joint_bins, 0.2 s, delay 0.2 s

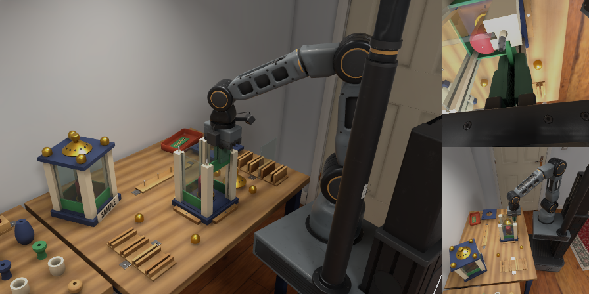R joints -33 -2 121 0 61 -69, 342 185 971, -1 0 -100, -98 -20 0, 4. Torso joints 414. Base. Camera -392 776 1516, 69 -55 -48, -61 -79 2

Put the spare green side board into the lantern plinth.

128 135 138 127 107 129 17 128 128 128 128
